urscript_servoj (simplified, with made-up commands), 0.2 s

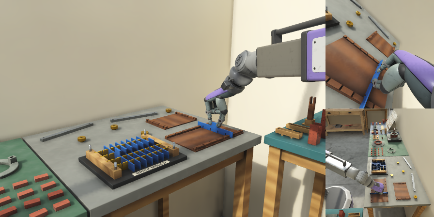R joints 18 80 154 21 -49 -37, 752 -161 35, 0 0 -100, 99 16 0, 4, tips 15 29 122, 16 64 122, 7 33 80, -8 30 73, -17 30 64. Torso joints 697. Base. Camera 70 438 337, 83 -49 -27, -51 -86 -1
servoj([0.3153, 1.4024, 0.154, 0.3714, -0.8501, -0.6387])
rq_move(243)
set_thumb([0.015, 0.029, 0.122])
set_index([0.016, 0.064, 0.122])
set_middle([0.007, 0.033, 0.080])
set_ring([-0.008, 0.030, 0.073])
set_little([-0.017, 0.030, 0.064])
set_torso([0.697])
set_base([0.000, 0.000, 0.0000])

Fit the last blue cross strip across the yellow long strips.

servoj([0.3152, 1.4149, 0.153, 0.3676, -0.8616, -0.6328])
rq_move(255)
set_thumb([0.016, 0.043, 0.117])
set_index([0.018, 0.052, 0.119])
set_middle([0.007, 0.032, 0.076])
set_ring([-0.008, 0.029, 0.069])
set_little([-0.016, 0.030, 0.062])
